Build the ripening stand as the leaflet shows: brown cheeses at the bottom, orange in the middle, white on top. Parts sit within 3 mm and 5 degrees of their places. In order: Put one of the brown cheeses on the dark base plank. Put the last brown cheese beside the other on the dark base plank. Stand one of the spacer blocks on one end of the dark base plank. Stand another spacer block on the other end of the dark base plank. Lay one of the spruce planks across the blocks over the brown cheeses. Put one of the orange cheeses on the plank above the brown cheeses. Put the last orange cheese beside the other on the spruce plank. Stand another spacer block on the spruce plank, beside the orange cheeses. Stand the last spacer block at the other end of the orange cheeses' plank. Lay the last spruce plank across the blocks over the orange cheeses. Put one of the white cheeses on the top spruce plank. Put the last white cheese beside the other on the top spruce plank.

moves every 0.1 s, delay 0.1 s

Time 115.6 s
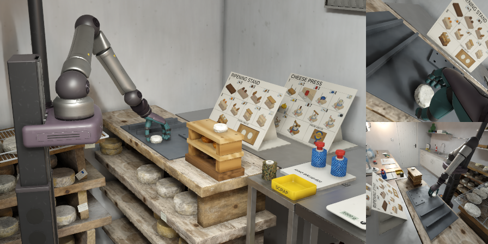C518 R467689780500600500587500550064t515507624i521586625m504586625r487587622l472589609e402561750

hold
hold
Rt500511500i500489500m500489500r500489500l500489500
Rt500505500i500498500m500499500r500494500l500494500
Rt500504500i500497500m500497500
Rt500499500i500499500m500498500r500496500l500497500
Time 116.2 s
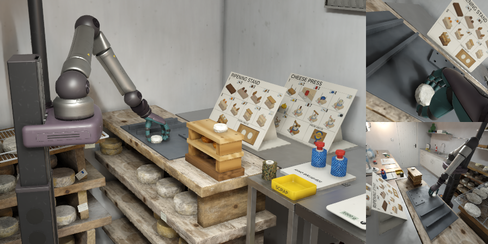C518 R467689780500600500587500550053t515513624i521581625m504582625r487580622l472581609e402561750

Rt500504500i500496500m500497500l500496500
Ri500496500m500496500
Rt499500500i500496500m500496500
Rt500503500i500498500m500499500r500498500l500498500
Rt501508499i500497500
hold
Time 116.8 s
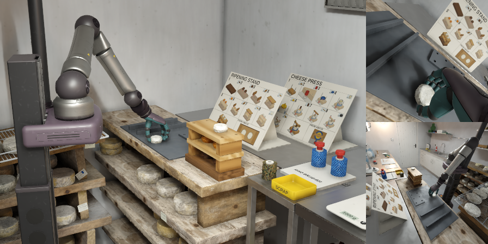C518 R467689780500600500587500550050t515514625i521578626m504578625r487575622l472577609e402561750

R500496499t501509499i499496499m500498499r500498500l500498500
R500490499i499495499m500496499
R502481497t500507499
R505471492m500497500
R512462485
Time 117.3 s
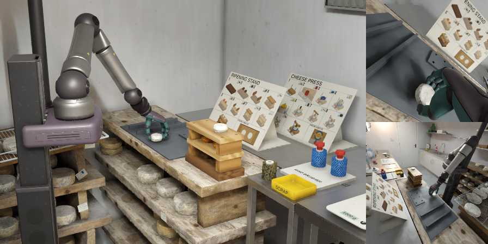C518 R467685779500600500587500550048t515515624i521578625m504578625r487573622l472575609e401559749

R521457476
R528455467
R533456462
R535458459
R537460458
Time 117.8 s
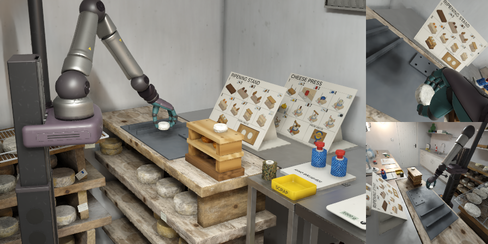C518 R477668768500600500587500550048t515515624i521578625m504579625r487573622l472575609e410543736

R538462456
R539463456
R539465455
R539467455
R539470455
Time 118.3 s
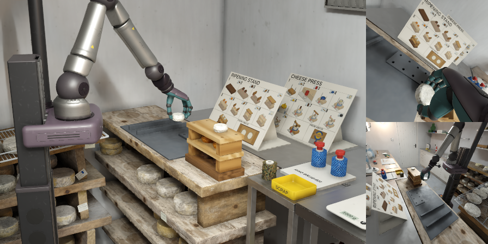C518 R494653750500600500587500550048t515515624i521578625m504579625r487573622l472575609e425530712

R539472455
R539475454
R541478452e523499440
R542483451e523504444
R541492453e524509450
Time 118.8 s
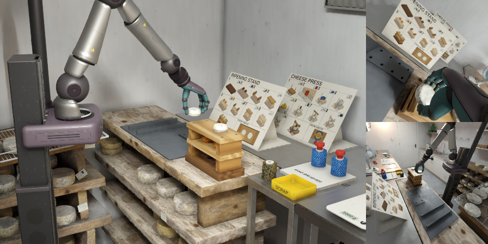C518 R511642732500600500587500550048t515515624i521578625m504579625r487573622l472575609e437526686

R536502458e525513459
R525512469
R515517481
R505514491
hold
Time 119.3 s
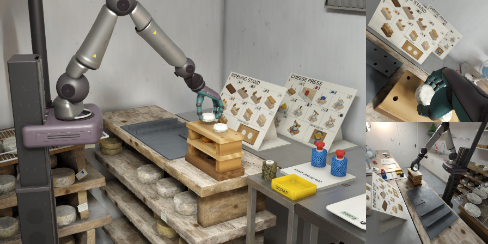C518 R523645719500600500587500550048t515515624i521578625m504579625r487573622l472575609e446530670

hold
hold
hold
R499503500
R498506500
R498508500
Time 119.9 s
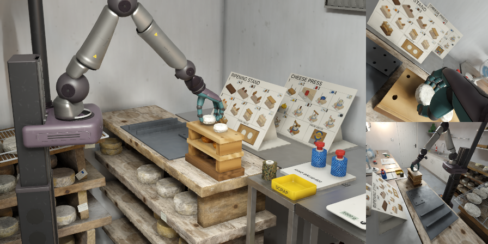C518 R523647718500600500587500550048t515515624i521578625m504579625r487573622l472575609e448531670

R498507500
R499505499
hold
R499500499
hold
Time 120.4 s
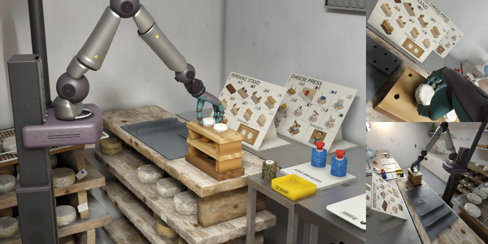C518 R523650718500600500587500550048t515515624i521578625m504578625r487573622l472575609e449532672

hold
hold
Rt499507500i501495500
R498500499
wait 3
Rt500504500i500498500m500498500
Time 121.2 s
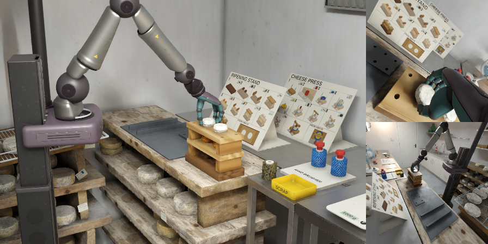C518 R523650718500600500587500550049t514515625i522579626m504579625r487573622l472575609e449532672

Rt501500500i500499500m500499500
Rt500498500i500502500m500502500r500502500l500502500
Rt500496500i500504500m500504500r500505500l500505500
Rt500490500i500510500m500510500r500513500l500513500
Rt500492500m500508500r500513500l500513500
Ri499504500m500504500
Rt501499500
R499494499
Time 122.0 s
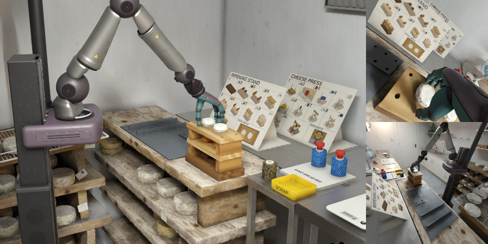C518 R523650718500600500587500550068t514506625i522588626m503588625r487587622l472590609e449532672

R499485499
R498472499
R496460497
R490453494
R482451489
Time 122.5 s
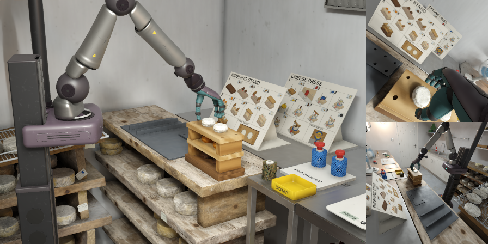C518 R522642718500600500587500550067t515505625i521588626m503588625r487588622l472590609e445529669

R473458484
R466467481
R469479483
R480489489
hold
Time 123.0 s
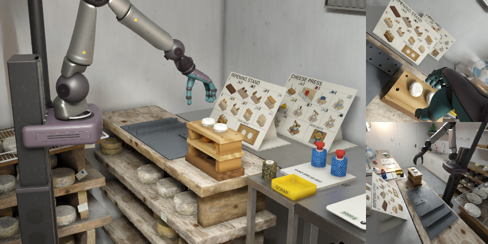C518 R512626712501600500587499550067t515505625i521588626m504588625r487588622l472590609e426522663

hold
hold
hold
hold
hold
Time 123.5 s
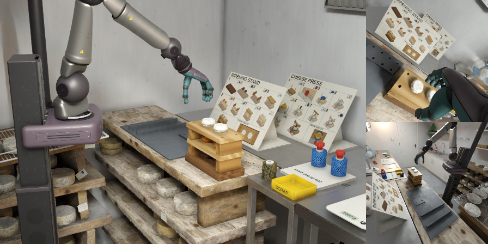C518 R510625711500600500587500550067t515505625i521588626m503588626r487588622l472590609e424521662

hold
hold
hold
hold
hold
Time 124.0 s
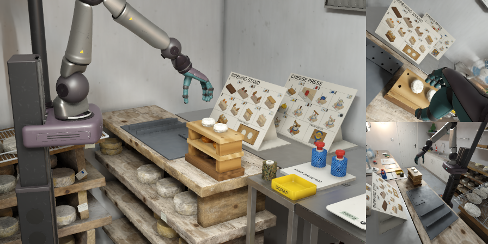C518 R510625711500600500587500550067t515505625i521588626m503588626r487588622l472590609e424521662

done
